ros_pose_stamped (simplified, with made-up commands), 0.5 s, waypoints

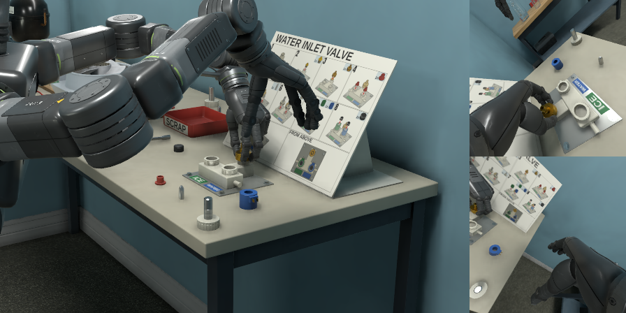R 532 -205 203, 0 0 -100, 92 38 0, 96, tips 15 -12 123, 21 106 124, 4 106 125, -13 107 122, -28 104 102. L 530 108 53, 0 0 -100, -35 94 0, 24, tips 17 -28 124, 24 -66 125, 5 -67 125, -10 -42 56, -22 -42 51. Camera 261 -1452 564, 15 94 -31, 99 -16 1
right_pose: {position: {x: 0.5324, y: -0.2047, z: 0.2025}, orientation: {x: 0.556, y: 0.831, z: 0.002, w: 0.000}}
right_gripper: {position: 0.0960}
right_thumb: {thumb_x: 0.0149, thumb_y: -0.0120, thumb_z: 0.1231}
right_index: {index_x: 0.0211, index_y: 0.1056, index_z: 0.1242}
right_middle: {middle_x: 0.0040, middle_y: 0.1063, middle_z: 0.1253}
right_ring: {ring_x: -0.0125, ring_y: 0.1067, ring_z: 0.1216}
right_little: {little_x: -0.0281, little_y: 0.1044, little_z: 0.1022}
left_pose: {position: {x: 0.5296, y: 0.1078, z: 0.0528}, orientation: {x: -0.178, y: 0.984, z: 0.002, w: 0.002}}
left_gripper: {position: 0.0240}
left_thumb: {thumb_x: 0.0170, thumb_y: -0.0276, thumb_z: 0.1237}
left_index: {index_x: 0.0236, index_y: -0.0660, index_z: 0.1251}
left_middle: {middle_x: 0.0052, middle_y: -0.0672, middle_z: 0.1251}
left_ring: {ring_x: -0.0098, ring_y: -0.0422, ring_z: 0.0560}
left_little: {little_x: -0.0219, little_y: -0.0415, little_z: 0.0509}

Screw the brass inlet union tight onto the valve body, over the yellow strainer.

right_pose: {position: {x: 0.5326, y: -0.2048, z: 0.2013}, orientation: {x: 0.556, y: 0.831, z: 0.001, w: 0.000}}
left_pose: {position: {x: 0.5330, y: 0.1092, z: 0.0535}, orientation: {x: 0.240, y: 0.971, z: 0.000, w: -0.003}}
left_gripper: {position: 0.0093}
left_thumb: {thumb_x: 0.0141, thumb_y: -0.0548, thumb_z: 0.1136}
left_index: {index_x: 0.0215, index_y: -0.0516, index_z: 0.1207}
left_middle: {middle_x: 0.0053, middle_y: -0.0520, middle_z: 0.1188}
left_ring: {ring_x: -0.0108, ring_y: -0.0432, ring_z: 0.0560}
left_little: {little_x: -0.0214, little_y: -0.0411, little_z: 0.0513}
